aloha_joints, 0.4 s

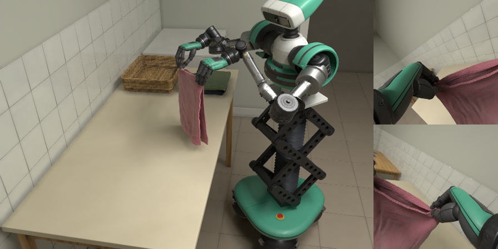R joints 64 53 -41 130 34 -77 61, 531 -136 354, 49 19 -85, 87 0 50, 0, tips 14 40 124, 22 53 127, 2 52 126, -13 47 121, -28 49 109. L joints 75 33 -56 126 19 -100 73, 518 58 357, 51 -7 -86, -85 -16 -50, 1, tips 17 -37 125, 22 -54 127, 2 -53 126, -13 -47 122, -28 -49 109. Torso joints 271. Base. Camera 1066 1460 1046, -28 -81 -52, -94 35 -4
[1.315, 0.576, -0.977, 2.198, 0.332, -1.750, 1.272, 0.01, 0.017, -0.037, 0.125, 0.022, -0.054, 0.127, 0.002, -0.053, 0.126, -0.013, -0.047, 0.122, -0.028, -0.049, 0.109, 1.111, 0.919, -0.715, 2.261, 0.600, -1.342, 1.059, 0.00, 0.014, 0.040, 0.124, 0.022, 0.053, 0.127, 0.002, 0.052, 0.126, -0.013, 0.047, 0.121, -0.028, 0.049, 0.109, 0.271, 0.000, 0.000, 0.000]

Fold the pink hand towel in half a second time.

[1.314, 0.579, -0.975, 2.200, 0.333, -1.748, 1.272, 0.00, 0.021, -0.080, 0.100, 0.019, -0.027, 0.114, 0.005, -0.039, 0.119, -0.013, -0.047, 0.122, -0.028, -0.049, 0.109, 1.113, 0.916, -0.717, 2.261, 0.597, -1.346, 1.059, 0.00, 0.021, 0.081, 0.100, 0.018, 0.026, 0.112, 0.005, 0.037, 0.119, -0.013, 0.048, 0.121, -0.028, 0.049, 0.109, 0.271, -0.007, 0.040, -0.242]
